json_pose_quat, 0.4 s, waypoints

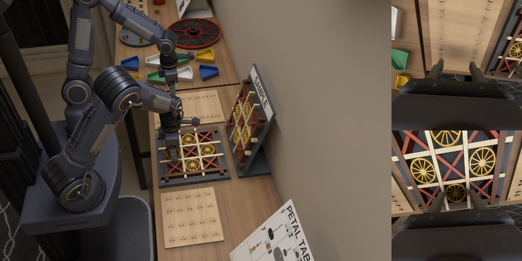R 380 5 46, 0 0 -100, -5 -100 0, 64. L 401 275 111, 0 0 -100, 4 -100 0, 64. Base. Camera 372 -904 1073, 7 69 -72, 99 -13 -3
{"right": {"position": [0.380, 0.005, 0.046], "rotation": [0.002, 1.000, -0.025, -0.001], "gripper": 0.064}, "left": {"position": [0.401, 0.275, 0.111], "rotation": [0.001, -1.000, -0.022, 0.001], "gripper": 0.064}, "base": [0.000, 0.000, 0.000]}

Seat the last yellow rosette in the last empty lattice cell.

{"right": {"position": [0.419, -0.117, 0.107], "rotation": [-0.003, 1.000, -0.010, -0.001]}, "left": {"position": [0.401, 0.274, 0.112], "rotation": [0.002, -1.000, -0.022, 0.001]}}
